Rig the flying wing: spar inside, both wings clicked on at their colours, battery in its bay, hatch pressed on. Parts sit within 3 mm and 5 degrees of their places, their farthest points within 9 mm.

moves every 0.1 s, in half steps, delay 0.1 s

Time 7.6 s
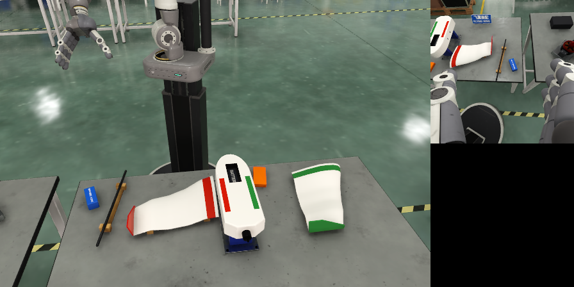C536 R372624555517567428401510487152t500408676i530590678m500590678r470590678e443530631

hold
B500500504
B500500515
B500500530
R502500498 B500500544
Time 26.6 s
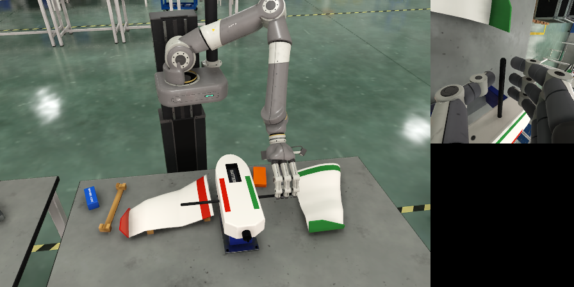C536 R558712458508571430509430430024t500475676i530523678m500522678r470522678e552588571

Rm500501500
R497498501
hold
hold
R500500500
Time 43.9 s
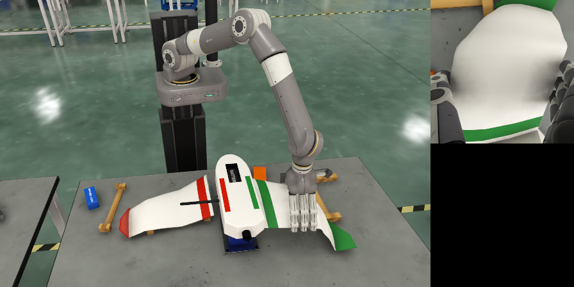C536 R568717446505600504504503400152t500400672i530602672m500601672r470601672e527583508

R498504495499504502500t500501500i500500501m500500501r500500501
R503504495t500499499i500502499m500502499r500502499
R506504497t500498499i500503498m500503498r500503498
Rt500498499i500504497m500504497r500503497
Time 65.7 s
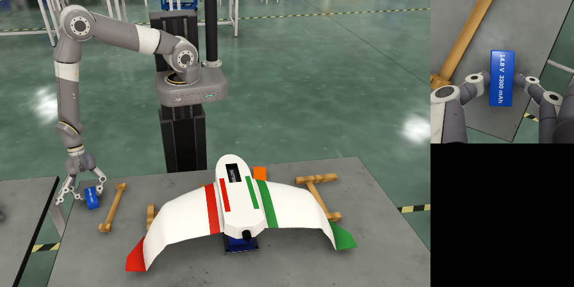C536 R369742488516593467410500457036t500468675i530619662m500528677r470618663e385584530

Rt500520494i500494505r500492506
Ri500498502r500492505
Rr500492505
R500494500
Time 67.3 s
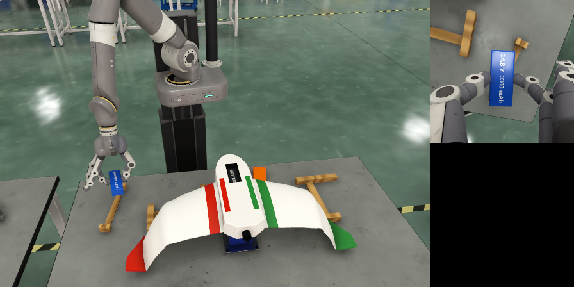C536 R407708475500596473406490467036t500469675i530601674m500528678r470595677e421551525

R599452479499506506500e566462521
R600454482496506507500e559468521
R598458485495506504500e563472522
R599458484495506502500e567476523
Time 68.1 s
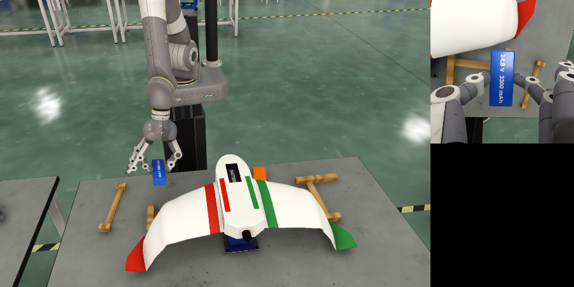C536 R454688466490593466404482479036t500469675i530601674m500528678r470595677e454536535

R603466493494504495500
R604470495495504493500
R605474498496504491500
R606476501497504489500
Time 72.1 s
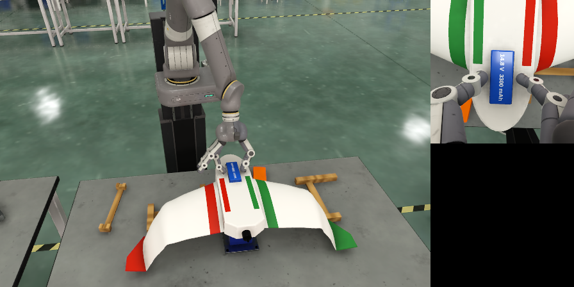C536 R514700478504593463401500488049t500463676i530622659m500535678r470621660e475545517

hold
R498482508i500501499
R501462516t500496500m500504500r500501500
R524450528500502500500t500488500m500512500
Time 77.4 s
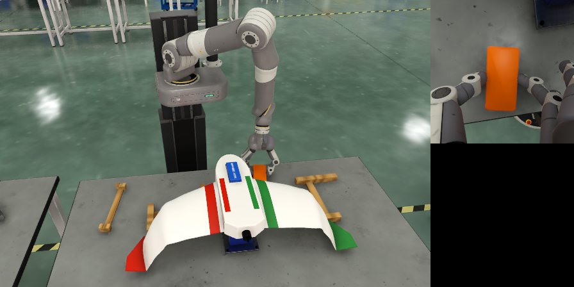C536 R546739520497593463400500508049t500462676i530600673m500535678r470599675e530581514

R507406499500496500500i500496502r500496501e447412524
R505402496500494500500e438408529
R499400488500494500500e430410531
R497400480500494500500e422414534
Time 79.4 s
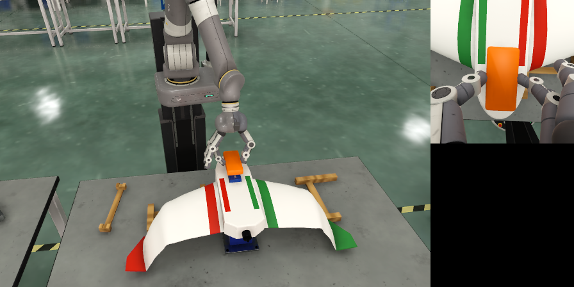C536 R514691478505593464401500488049t500462676i530595676m500535678r470594676e473539528

hold
hold
R502512501
R502524501
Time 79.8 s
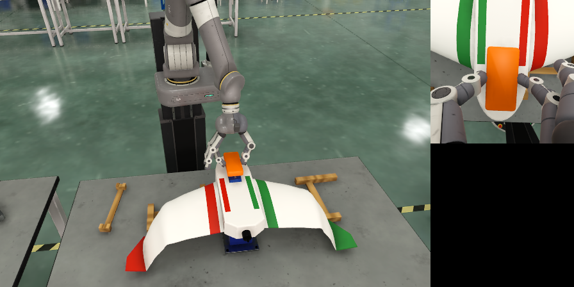C536 R514692478504593463401500488049t500462676i530595676m500535678r470594676e474540526

R503528499
R501526498
R500522500
R499518502
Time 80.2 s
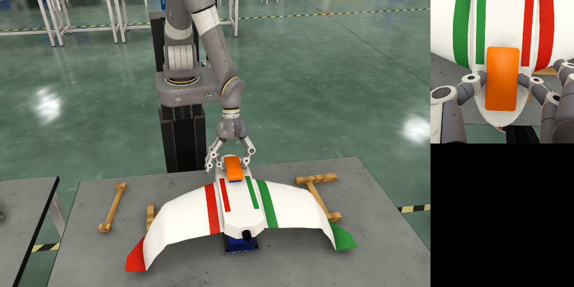C536 R514698478504593463401500488049t500462676i530595676m500535678r470594676e475544519

R499510502
hold
R500502500
hold
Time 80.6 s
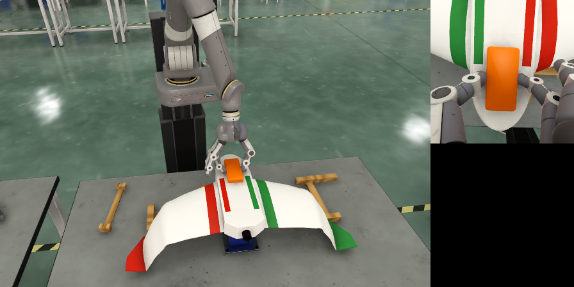C536 R514700478504593463401500488049t500462676i530595676m500535678r470594676e475545517

R500500500
hold
hold
hold
R500500500
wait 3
Rt500524493m500464488
Rt500512498m500482496
Rt500499500m500499500
R500502500t500498500m500501500
Rt500497500m500502500
Rt500497500m500503500
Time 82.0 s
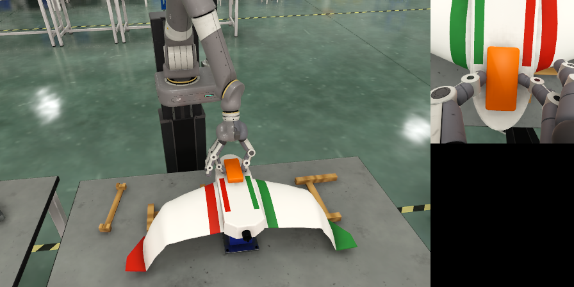C536 R514700478504593463401500488054t500460676i530595676m500537678r470594676e475545517

Rt500496500i500510495m500504500r500510495
Ri500517491m500504500r500516492
Rt500498500i500517490m500502500r500522488
Ri500516490r500516490
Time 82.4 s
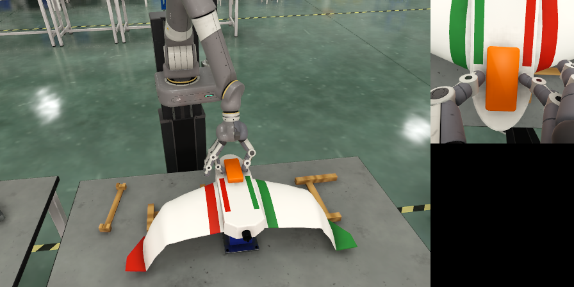C536 R514700478504593463401500488061t500457676i530607670m500541678r470606670e475545517

Ri500513491r500513490
Ri500510492r500505495
Ri500505495r500508493
R500488500i500503497
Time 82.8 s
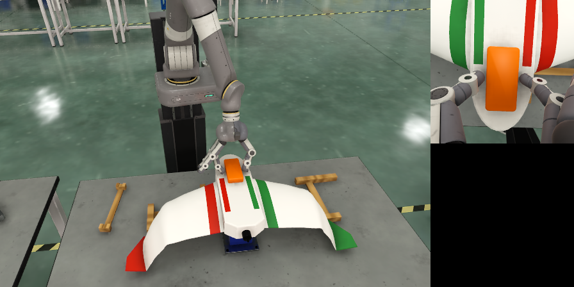C536 R514700478504593463401500488062t500456676i530622660m500541678r470617664e475545517

R500472500i500503497
R487468500i500503497
R466474496i500503497r500505496
R453484491i500503497
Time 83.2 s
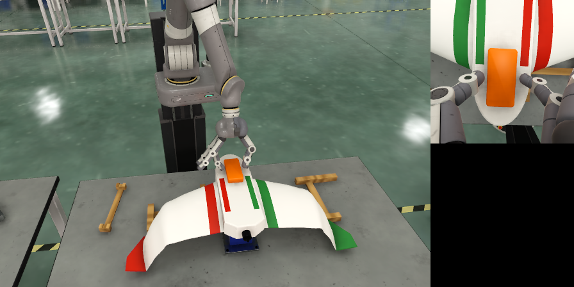C536 R512695478504593463401500488062t500456676i530619662m500541678r470621660e473540525

R448494491i500503497r500503497
R460506495i500503497
R479516496i500503497
R492522498i500504497
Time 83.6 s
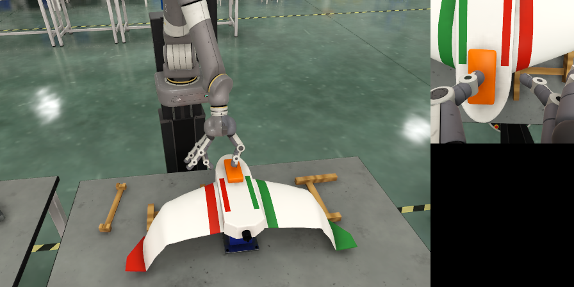C536 R503694477505593463401500488062t500456676i530617663m500541678r470624657e470539527

R498522499
R497526501
R497534501i500505496
R497536501i500505496
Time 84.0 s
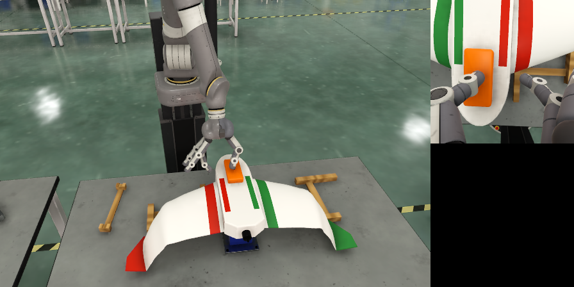C536 R503696476507592462401503488061t500457675i530620661m500541678r470625657e466541522

Rt500498502i500504496
Rt500498503
Ri500503497
Rt500497504i500503497m500501500
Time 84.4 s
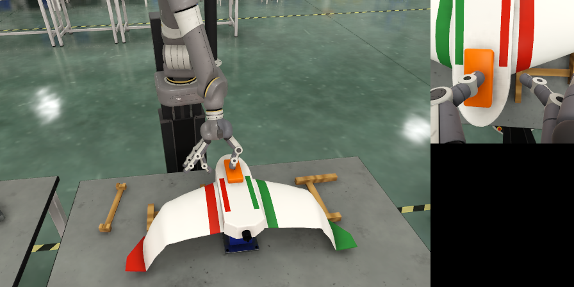C536 R502696476510592463401506488061t500457674i530621660m500541678r470625657e465541522

R500522500t500491504m500507500
R500508500t500489503
R502488501t500489502
R504468500t500489501i500503497
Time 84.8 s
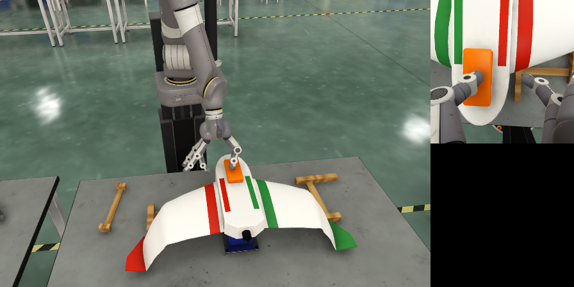C536 R502696476509593463401505489068t500454676i530621661m500546678r470625657e466540524

R502456501501498507500t500498500e517474558
R500458500t500502499e500480547
R499466497505500503500t500504499i500503497e489486535
R499468497t500503499e481490528
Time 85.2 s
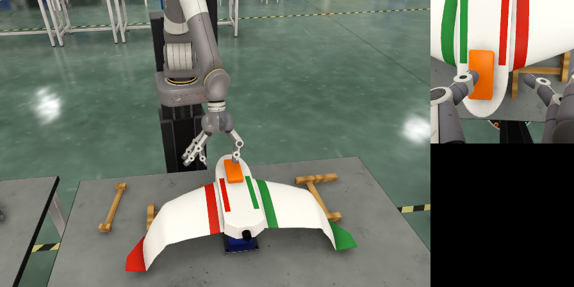C536 R502687476505593464401501488077t500447677i530619662m500548678r470625657e468535537

R500464500505500503500t500502499i500503497e476490528
R500462500506500501500i500503497e476490528
R500464500509500500500i500503497e481492528
R499462497508500502500i500503497e486492531
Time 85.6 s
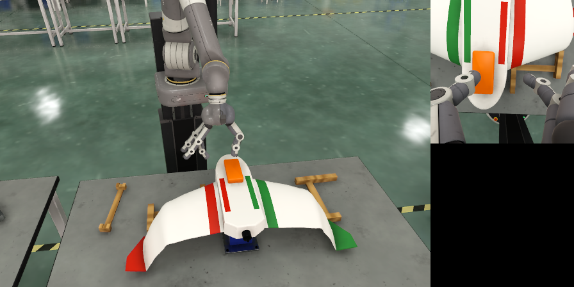C536 R502680476504594467401500488075t500450676i530618663m500548678r470625657e465533542

R500464500506500501500
R500466500507500499500i500505496
R500476500i500506495
R500490500
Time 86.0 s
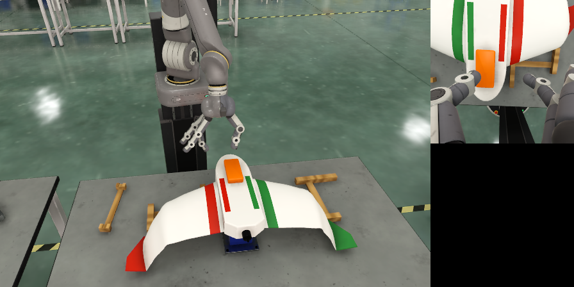C536 R502671476503596473401500488075t500450676i530617664m500548678r470625657e463531551

R500498500502500501500i500505496
Ri500505496
Ri500505496
Ri500503497
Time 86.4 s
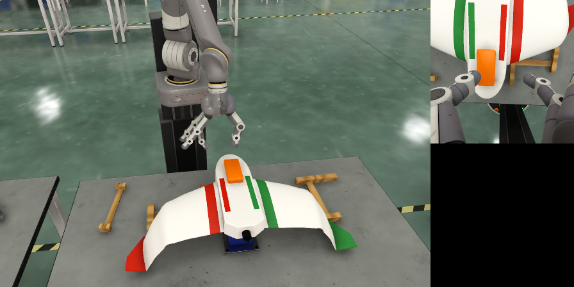C536 R502670476503596474401500488075t500450676i530621660m500548678r470625657e463531551

hold
hold
hold
hold
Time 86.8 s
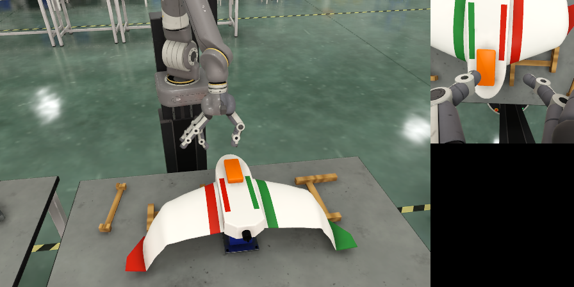C536 R502670476503596474401500488075t500450676i530624657m500548678r470625657e463531551

hold
hold
hold
hold
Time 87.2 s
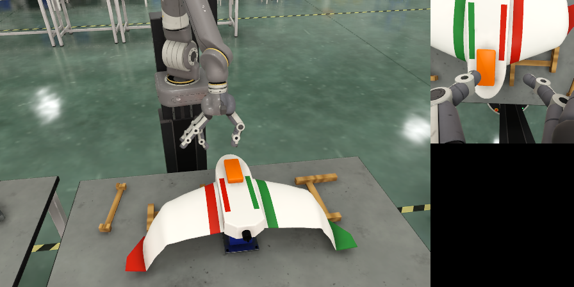C536 R502670476503596474401500488075t500450676i530624657m500548678r470625657e463531551

hold
hold
hold
hold
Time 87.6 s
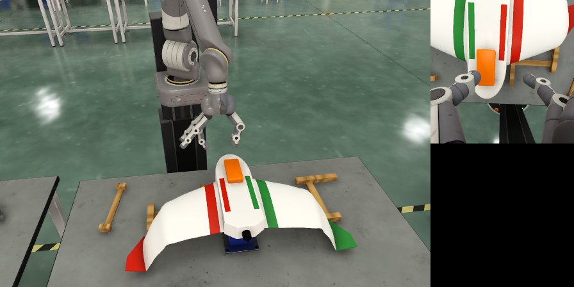C536 R502670476503596474401500488075t500450676i530624657m500548678r470625657e463531551

done
